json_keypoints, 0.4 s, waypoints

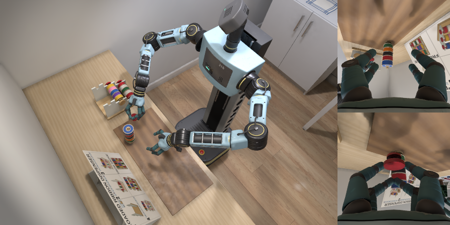R 576 -126 127, 55 34 -76, -53 85 0, 37, tips 19 -25 130, 19 28 131, -19 6 125, -19 -6 125. L 580 97 181, 33 -54 -78, 85 53 0, 72, tips 19 44 131, 19 -44 131, -19 -44 131, -19 44 131. Base. Camera 860 524 1333, -33 -40 -86, -81 59 4
{"right": {"points": [510.1, -167.0, 218.5, 591.2, -150.1, 127.2, 561.3, -102.0, 127.1], "thumb": [18.7, -25.3, 130.2], "index": [18.6, 27.6, 131.3], "middle": [-18.6, 6.3, 125.2], "ring": [-18.6, -6.1, 125.1]}, "left": {"points": [539.4, 161.7, 273.7, 618.6, 121.7, 180.8, 540.5, 73.3, 180.4], "thumb": [18.6, 44.0, 131.3], "index": [18.6, -44.1, 131.4], "middle": [-18.6, -43.6, 131.1], "ring": [-18.6, 43.6, 130.9]}, "base": [0.0, 0.0, 0.000]}

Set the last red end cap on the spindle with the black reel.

{"right": {"points": [548.7, -133.2, 298.4, 625.8, -109.9, 207.0, 603.6, -74.4, 206.9], "thumb": [18.7, -6.5, 124.6], "index": [18.6, -1.9, 121.1], "middle": [-18.6, 1.1, 122.4], "ring": [-18.6, -0.4, 122.3]}, "left": {"points": [539.2, 161.6, 274.1, 618.2, 121.5, 181.1, 540.4, 73.4, 180.8], "thumb": [18.6, 43.8, 131.3], "index": [18.6, -43.7, 131.4], "middle": [-18.6, -43.8, 131.7], "ring": [-18.6, 43.8, 131.5]}, "base": [0.0, 0.1, 0.000]}
